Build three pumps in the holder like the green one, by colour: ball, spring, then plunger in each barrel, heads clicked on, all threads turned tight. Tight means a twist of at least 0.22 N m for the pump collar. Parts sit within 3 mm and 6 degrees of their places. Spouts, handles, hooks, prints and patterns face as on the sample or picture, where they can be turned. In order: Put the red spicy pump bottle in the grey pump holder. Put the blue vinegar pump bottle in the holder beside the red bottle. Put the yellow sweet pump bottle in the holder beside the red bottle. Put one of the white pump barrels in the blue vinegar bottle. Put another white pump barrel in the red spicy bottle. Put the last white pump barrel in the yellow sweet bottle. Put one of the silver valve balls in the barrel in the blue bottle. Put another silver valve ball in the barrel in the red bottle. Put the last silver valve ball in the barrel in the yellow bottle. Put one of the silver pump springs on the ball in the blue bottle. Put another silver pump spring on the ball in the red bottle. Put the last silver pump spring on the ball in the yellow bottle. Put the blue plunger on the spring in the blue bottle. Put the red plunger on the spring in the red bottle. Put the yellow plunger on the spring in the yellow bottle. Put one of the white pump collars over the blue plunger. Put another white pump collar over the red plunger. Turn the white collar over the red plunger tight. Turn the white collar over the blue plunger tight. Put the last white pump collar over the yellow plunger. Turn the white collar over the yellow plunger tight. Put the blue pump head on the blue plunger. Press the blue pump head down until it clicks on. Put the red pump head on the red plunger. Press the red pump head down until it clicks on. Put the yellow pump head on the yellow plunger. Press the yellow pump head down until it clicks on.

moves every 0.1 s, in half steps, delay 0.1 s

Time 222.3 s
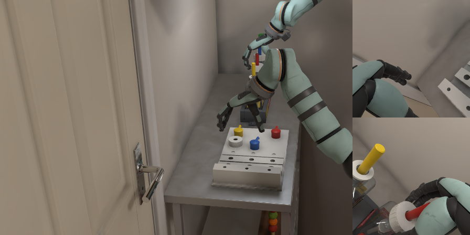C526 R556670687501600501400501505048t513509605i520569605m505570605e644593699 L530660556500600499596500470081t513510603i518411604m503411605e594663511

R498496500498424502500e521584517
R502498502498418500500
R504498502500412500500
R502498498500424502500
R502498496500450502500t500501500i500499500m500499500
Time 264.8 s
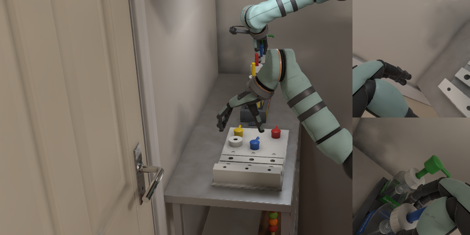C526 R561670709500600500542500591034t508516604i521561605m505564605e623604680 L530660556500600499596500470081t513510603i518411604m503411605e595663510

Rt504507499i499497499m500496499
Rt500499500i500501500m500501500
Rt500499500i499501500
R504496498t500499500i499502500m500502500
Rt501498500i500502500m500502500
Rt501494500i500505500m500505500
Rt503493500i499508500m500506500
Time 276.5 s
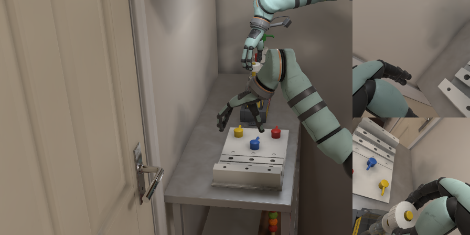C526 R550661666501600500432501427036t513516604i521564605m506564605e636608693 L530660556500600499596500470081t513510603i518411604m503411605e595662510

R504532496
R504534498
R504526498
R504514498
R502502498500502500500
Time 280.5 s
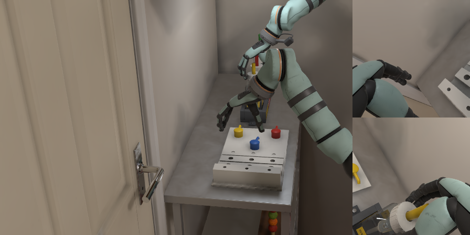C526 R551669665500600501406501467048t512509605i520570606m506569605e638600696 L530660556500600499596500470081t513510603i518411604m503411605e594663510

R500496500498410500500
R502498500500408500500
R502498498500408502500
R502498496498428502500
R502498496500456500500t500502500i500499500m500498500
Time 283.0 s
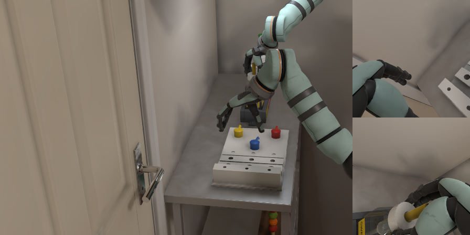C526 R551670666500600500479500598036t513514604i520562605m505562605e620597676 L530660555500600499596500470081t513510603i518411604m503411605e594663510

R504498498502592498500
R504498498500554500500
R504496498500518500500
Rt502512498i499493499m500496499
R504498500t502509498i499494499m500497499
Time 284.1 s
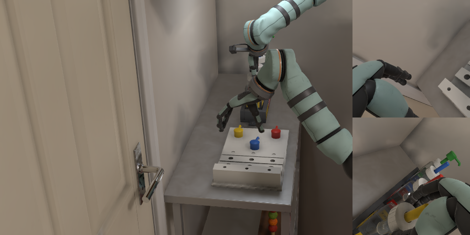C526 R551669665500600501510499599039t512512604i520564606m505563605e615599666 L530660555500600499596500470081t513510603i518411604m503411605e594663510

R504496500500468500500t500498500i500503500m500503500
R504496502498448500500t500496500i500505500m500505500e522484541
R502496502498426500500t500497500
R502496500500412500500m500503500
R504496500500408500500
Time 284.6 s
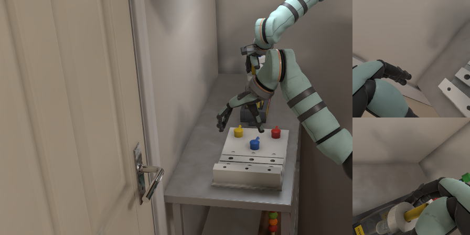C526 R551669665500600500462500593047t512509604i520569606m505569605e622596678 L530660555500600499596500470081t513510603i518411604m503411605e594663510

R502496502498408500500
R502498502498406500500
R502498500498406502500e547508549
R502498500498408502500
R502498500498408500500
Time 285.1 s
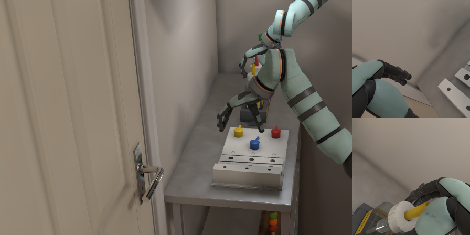C526 R551669665501600500402500520048t512509604i520569606m505569605e635598693 L530660556500600499596500470081t513510603i518411604m503411605e594663510

R502496500498412500500
R500494502500416502500e513542511
R500496502500412502500
R502498500498408500500
R502498498498406500500
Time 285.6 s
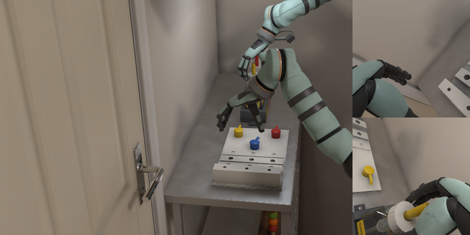C526 R551669665501600501421501439048t512509604i520569606m505569605e637610694 L531660556500600499596500470081t513510603i518411604m503411605e595662510

R502498498500412502500
R502498496500438502500
R502496496500464500500t500504500i500497500m500497500
R502496498500482500500t500506500i500495500m500495500
Ri500495500m500495500
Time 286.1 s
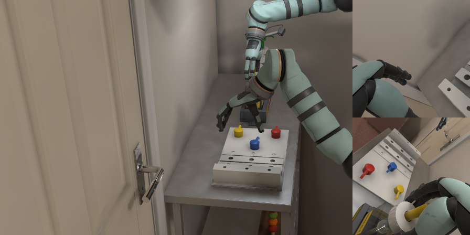C526 R550669665500600499461499408043t512512604i520567606m505567605e629616685 L530660555500600499596500470081t513510603i518411604m503411605e595663510

Rt500505500i500495500m500495500
R504498500502506500500t500504500i500494500m500495500
R504498498502518500500t500501500i500499500m500499500
R504498500500536500500t501507499i499497499m500498499
R502498500500566500500t502514498i499495499m500496499
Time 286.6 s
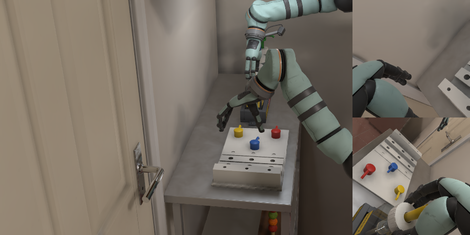C526 R550669665500600500448500415038t512513604i520564606m505563605e632615689 L530660556500600499596500470081t513510603i518411604m503411605e595663510

R502498502500590500500t502516497i499493498m500494498e542458544
R504498500500594500500
R504498498500590500500t502515497i499491498m500492498
R502498498498588500500
R502498498498588502500
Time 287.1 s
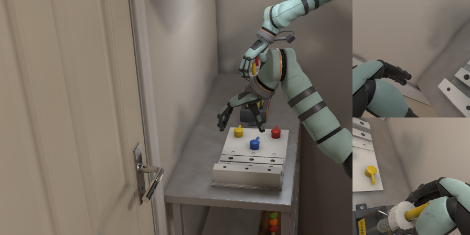C526 R551670665501600500401501483035t512515604i520564605m505563605e638600695 L530660556500600499596500470081t513510603i518411604m503411605e594663510

R502498498500592502500
R500496500500596500500
R500498500500602500500
R502498500502604500500
R502496500502602500500e438498430
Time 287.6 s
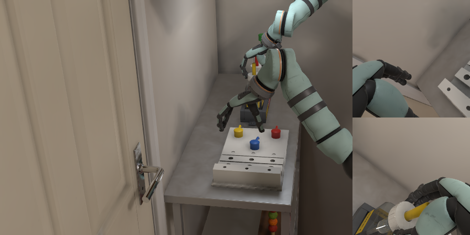C526 R551670666500600499427501568035t512515604i521563605m506563605e628598686 L530660556500600499596500470081t513510603i518411604m503411605e594663510

R502496498502602500500
R502498498502602498500t503515497i499491499
R502498498502602498500
R504496498500578498500
R504496498500538498500
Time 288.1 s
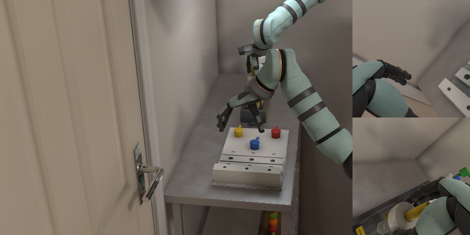C526 R551670665500600500508500600035t512515604i521563605m506562605e615599666 L530660555500600499596500470081t513510603i518411604m503411605e594663510

hold
hold
hold
hold
Rt502512498i499494499m500495499
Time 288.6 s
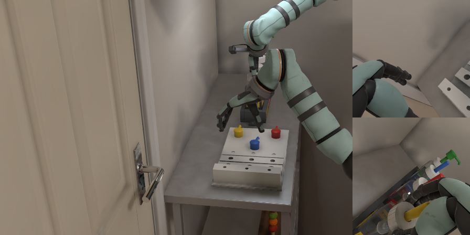C526 R551670665500600500512500599035t512515604i521563605m506562605e614599665 L530660555500600499596500470081t513510603i518411604m503411605e594663510

R502498500500498500500t501504500i500498500m500498500
R504498500500494500500t500499500i500501500m500501500
R504498500500490502500t500499500i500501500m500501500
R502496500500474502500t500498500i500502500m500502500
R502496500500452500500t500498500i500502500m500502500
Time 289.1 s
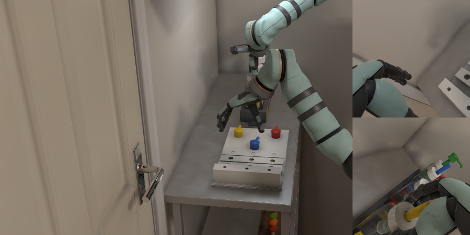C526 R551670665500600501496499600040t512512604i521565605m506565605e616599668 L530660555500600499596500470081t513510603i518411604m503411605e594663510

R504496502498432500500t500495500i500505500m500505500
R504498502498416500500t500497500e540496566
R504498502500408500500i499503500
R502496500500406500500
R502496500498406500500e549504557
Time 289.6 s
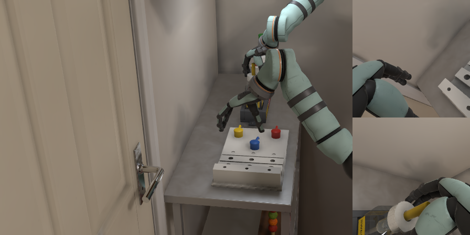C526 R551670665500600501430500571048t512509604i520570605m506569605e627598685 L530660556500600499596500470081t513510603i518411604m503411605e594663510

R502498500498408500500
R502498500500408500500
R502498502498408502500
R502496500498410500500
R500496500498414500500
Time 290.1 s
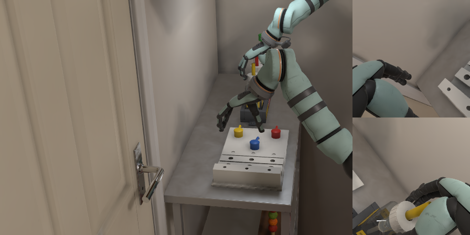C526 R551670665501600501400501490048t512509604i520570605m506569605e637599695 L530660556500600499596500470081t513510603i518411604m503411605e594663510

R500496500498414502500e510562507
R500496500498410502500
R502498502500406500500
R502498498500406500500
R502498496498428502500
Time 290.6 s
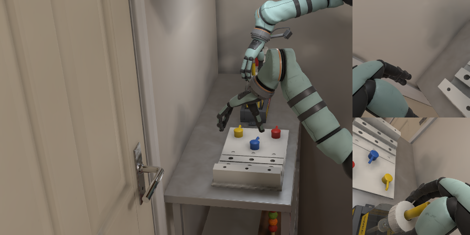C526 R551670665500600500448500415048t512509604i520570605m506569605e633615690 L530660556500600499596500470081t513510603i518411604m503411605e594663510

R502496496500456502500t500502500i500499500m500498500
R502496496502478500500t500506500i500493500m500495500
R504496498i500490500m500495500
Rt500505500i500495500m500495500
R504498500500502500500t500499500m500495500
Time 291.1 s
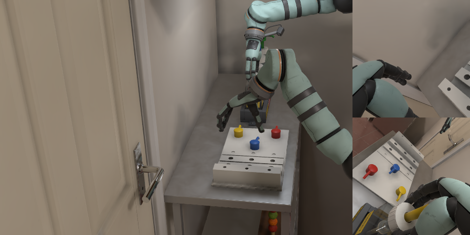C526 R551670665500600500461500408038t512513605i520563606m506564605e629616686 L530660556500600499596500470081t513510603i518411604m503411605e594663510

R502498500500514500500t501504499i500497499m500498499
R502498500500530500500t501510499i499494499m500497499
R502498500500558500500t501512498e534482538
R502498502502584500500i499494499m500496499
R504498502500592500500t502513498i499493499m500495499
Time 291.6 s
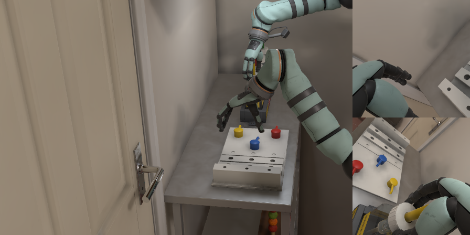C526 R550670665501600501420501440036t512515604i520563605m506563605e636611693 L531660556500600499596500470081t513510603i518411604m503411605e594663510

R504498500500590502500t502513498i499492499m499494499
R504498498500588500500t502515497i499491498m499493498
R504500498498588500500
R502498498500590502500
R502498500500596502500
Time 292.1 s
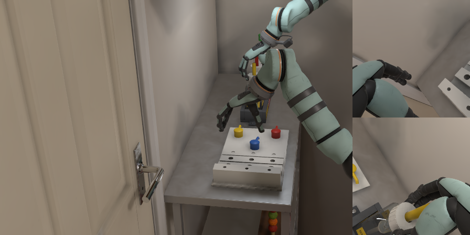C526 R551670665501600500401501511035t512515604i520562605m505563605e636599694 L530660555500600499596500470081t513510603i518411604m503411605e594663510

R502498502500602500500
R502498500500602500500e445492445
R502498498502602500500
R502498498502602498500
R502498498502602498500
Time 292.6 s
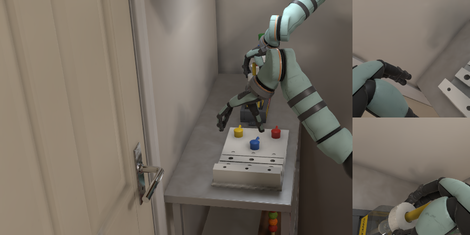C526 R551670665500600500453500588035t512515604i520562605m505562605e623597680 L530660555500600499596500470081t513510603i518411604m503411605e595663510

R504498498500602498500
R504498498500590498500
R504496498502550500500
R504496498500514500500
R504496500500502500500t501512498i499493499m501495499
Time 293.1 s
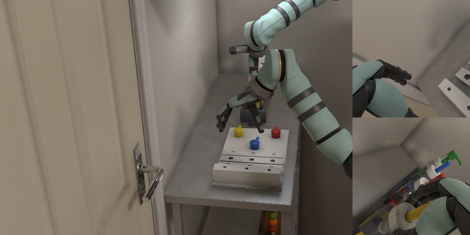C526 R551670665500600500512500599035t512515604i520562605m505562605e614600665 L530660555500600499596500470081t513510603i518411604m503411605e595663510

Rt501510499m501496499
hold
Rt501507499i499496499m500497499
R504498500t500502500i500499500m500499500
R504498500500498500500t500500499i500501500m500501500
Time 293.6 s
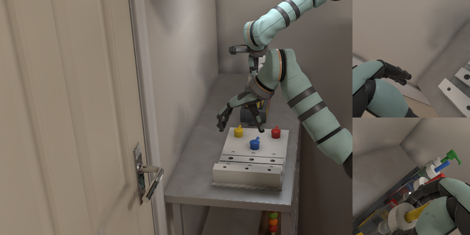C526 R551670665500600501512500599037t512514604i520563605m506563605e614600665 L530660555500600499596500470081t513510603i518411604m503411605e595663510

R504498500500494500500t500499500i500502500m500502500
R504498500500486500500t500499500i500502500m500502500
R502496502500468500500t500498500i500502500m500503500
R502496502498448500500t500496500i500505500m500504500
R504496502498428500500t501497500m500504500
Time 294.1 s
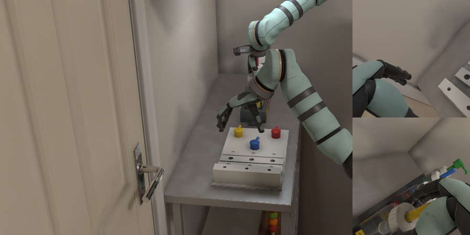C526 R551670665500600500480500598045t512510604i520568605m506568605e617599671 L530660555500600500596500470081t513510603i518411604m503411605e595663510

R504496500500414500500e540492564
R504498500500410500500
R502498500498408500500
R502496500498406502500
R502496502498406502500e547504549
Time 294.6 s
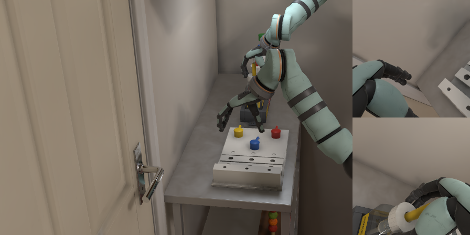C526 R551670665500600500411500546048t513509604i520569605m506569605e630599689 L530660556500600499596500470081t513510603i518411604m503411605e595663510

R502498502498408500500
R502498500498408500500
R502496500498412500500
R500496500500414502500e513538511
R498498500498412502500
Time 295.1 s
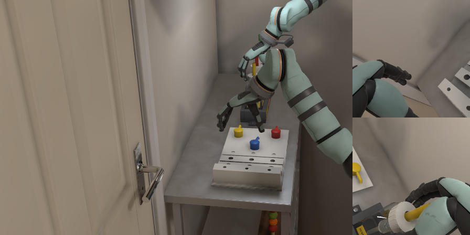C526 R551670665501600501404501471048t513509604i520569605m506569605e638602696 L530660556500600499596500470081t513510603i518411604m503411605e595663510

R500498502498410500500
R502498500500406500500
R502498496500410502500
R502496496498434502500
R504496496500462500500t500504500i500497500m500497500
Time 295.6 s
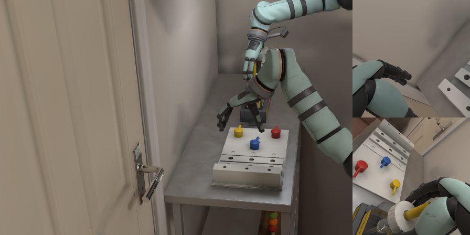C526 R550670665500600499456499410048t513509604i520569605m506569605e631616687 L530660556500600499596500470081t513510603i518411604m503411605e595663510

R504496498502482500500t500506500i500495500m500495500
Rt500506500i500495500
Rt500505500i500495500m500495500
R502498500500504500500t500499500i500495500m500495500
R502498498500516500500t500500501i499500500m499500500
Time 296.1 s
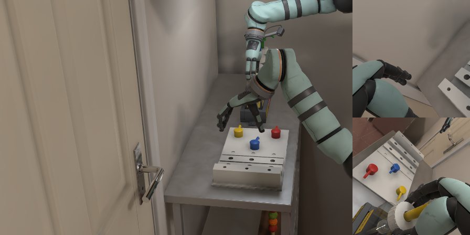C526 R550670665500600500460500408038t513513604i521564605m506563605e629616685 L530660556500600499596500470081t513510603i518411604m503411605e595663510

R504498498500534500500t500507499i499498499m500499499
R504498500502564500500t501514498i499496499m500497499
R502498502502590500500t502517497i499494499m500494498
R504498500500594500500t502515497i499493499e528440532
R504498498498590502500i499492499m499492498
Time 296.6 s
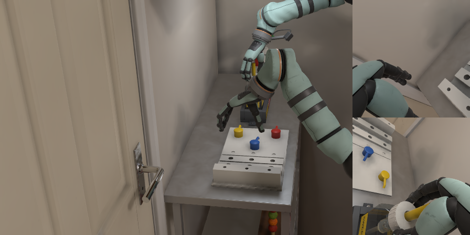C526 R551671666501600501409501458035t512516604i520564605m505563605e638608695 L531660556500600499596500470081t513510603i518411604m503411605e595663510

R502498498498588502500t503514497
R502498498498586500500e488482491
R502498498500590500500
R500498500502598500500
R500496500502590502500
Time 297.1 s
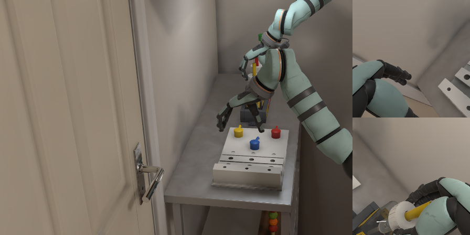C526 R551671665501600500406501534035t512516604i520564605m505563605e634601692 L530660556500600499596500470081t513510603i518411604m503411605e594663510

R500496500502552502500
hold
R502496500
hold
R502496500500506500500t502520495i499490498m500491498
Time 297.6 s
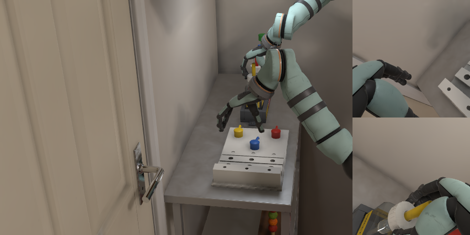C526 R551671665500600500416499554035t513515604i520564605m505563605e631601689 L530660556500600499596500470081t513510603i518411604m503411605e594663510

R502496500500520500500t503527493i499486498m500488497
R502496500500536500500t503527492i499486497
R502498498500556500500i499486497m500487496
R502498498500562500500t503527492
R502496498500536500500
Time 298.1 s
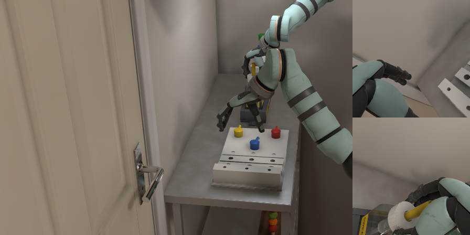C526 R551671665499600500445500584034t509516604i521563605m505563605e625601683 L530660555500600499596500470081t513510603i518411604m503411605e594663510

R502496500502512500500
Rt508527492
hold
hold
R504498500500514500500t509528492
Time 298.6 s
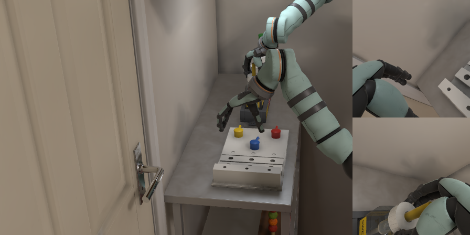C526 R551671665500600501448499585034t509516604i521562605m506563605e624601682 L530660556500600499596500470081t513510603i518411604m503411605e594663510

R504498500500528500500
R502496500500534500500
R502496500500532500500t510528491i497487497
R502496500500520500500t512527492
R504496500500508500500
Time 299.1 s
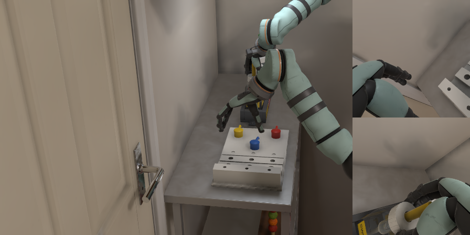C526 R551671665500600500469500595034t507516604i522562605m506563605e621601677 L530660555500600499596500470081t513510603i518411604m503411605e594663510

hold
Rt514526492i497488497m499487496
R502496500t511520495i497491498m499491497
Rt504507499i499497499m500497499
Rt500499500i500501500m500501500
Rt500499500i500501500m500501500
Rt500499500i500502500m500502500
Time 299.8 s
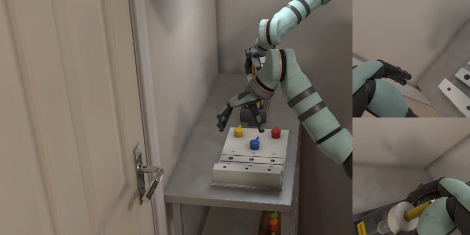C526 R551670665500600500469500595037t507514604i522564605m505564605e620601676 L530660556500600499596500470081t513510603i518411604m503411605e594663510

Rt501498500i500502500m500503500
Rt502494500i500505500m500505500
Rt504492500i499506500m500506500
Rt504495500i499504500m500504500
Rt503498500i499502500
Rt502500500
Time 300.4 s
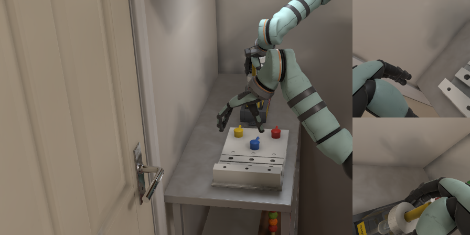C526 R551670665500600500470500595051t511507604i521570605m505571605e620601676 L530660555500600499596500470081t513510603i518411604m503411605e594663510

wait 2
Rt501507500i499494500m500494500
Rt501512500i499489500m500489500
Rt501507500i499497500m500497500
Rt500499500i500499500m500499500
Rt500507500i500496500m500496499
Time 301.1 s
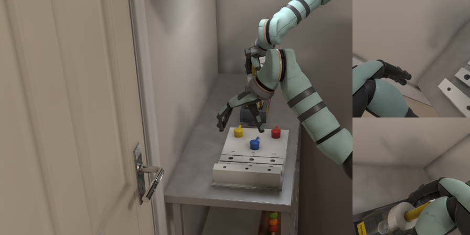C526 R551670665500600500470500595039t513513604i520565605m505565605e620601676 L530660555500600499596500470081t513510603i518411604m503411605e594663510

Rt501517497i499490499m500490498
Rt502527493i499486497m500487496
hold
Rt502527492i499485497m499486496
R502496500500502500500
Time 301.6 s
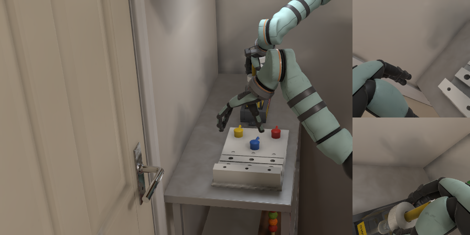C526 R551671665500600500470500595034t512516604i521563605m505562605e620601676 L530660555500600499596500470081t513510603i518411604m503411605e594663510

R502498500500510500500t503527492
R504498500500520500500
R504498500500530500500
R502498500500536500500
R502498500500530500500
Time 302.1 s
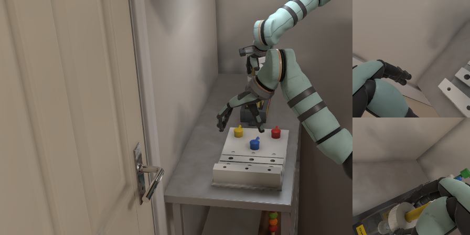C526 R551671665500600500491500600034t511516604i521562605m505562605e617601671 L530660555500600499596500470081t513510603i518411604m503411605e594663510

R504498500500514500500t505526493i497487497m500487496
hold
Rt505525493
Rt505524493i498487497m500488496
R502498500500506500500t504525493
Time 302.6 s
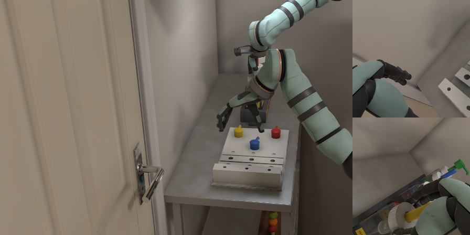C526 R551671665500600500497500600034t512515604i520562605m505562605e617601670 L530660555500600499596500470081t513510603i518411604m503411605e594663510

R502498500500516500500t504526493m500487496
R504496500500522502500t505527492i498486497
R504498500500524502500
R504498500500518500500
Rt508526493i498487497
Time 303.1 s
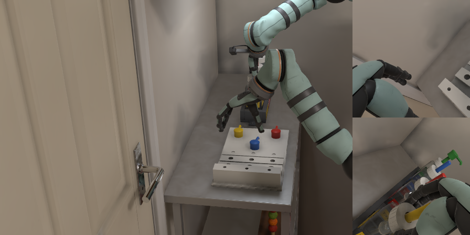C526 R551671665500600500513500599034t509516604i520562605m506563605e615602666 L530660555500600499596500470081t513510603i518411604m503411605e594663510

hold
Rt509524494i498488497m499487496
hold
R504498500500510500500t509522494m499488496
R504498500500526500500t509523494
R504496500500528500500
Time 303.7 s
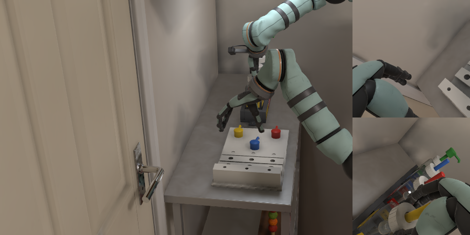C526 R551671665500600500522500598034t510515604i521562605m506562605e614603663 L530660555500600499596500470081t513510603i518411604m503411605e594663510

Rt510527492i497487497m499487496
Rt511527492i497486497
Rt512527492
Rt513527492
hold
R504498500t513526493i497487497
Rt514525493m499488496
Rt514524493
Ri497488497
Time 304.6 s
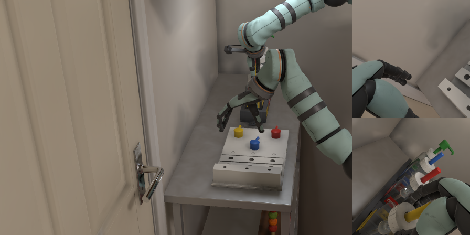C526 R551671665500600501527499596034t510515604i520562605m505562605e613604662 L530660555500600499596500470081t513510603i518411604m503411605e594663510

hold
Rt514524493
Rt511519496i498490498m500491498
Rt504506499i500497499m500497499
R504496502t500499500i500501500m500501500
Rt500499500i500501500
Rt501499500i500502500m500502500
R504498500t501498500i500502500m500502500
Rt501494500i500505500m500505500
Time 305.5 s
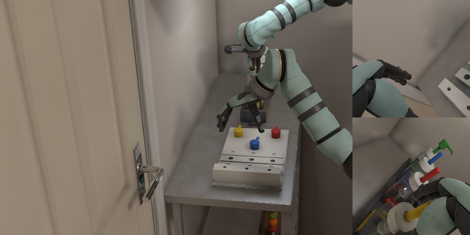C526 R551671665500600501528499596040t509512604i520565605m506565605e613604662 L530660555500600499596500470081t513510603i518411604m503411605e594663510

Rt502493500i500506500m500506500
Rt502496500
Rt502499500
hold
Rt501501500
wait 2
R504472500
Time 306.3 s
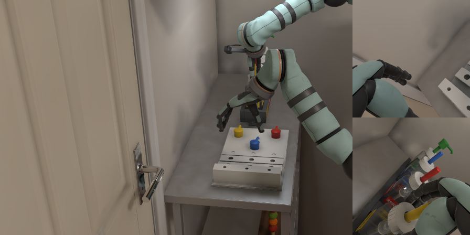C526 R551671665500600501528499596050t512508604i520571605m506571605e613604662 L530660555500600499596500470081t513510603i518411604m503411605e594663510

R504444500t501504500i500497500m500497500e498460500
R502432500t501505500i500498500m500498500e502450498
R498428498500496500500t501513499i499494500m500494499
R485440487500486500500t500502500i500499500m500499500
R469456474500476500500t500510499i500494500m500494499
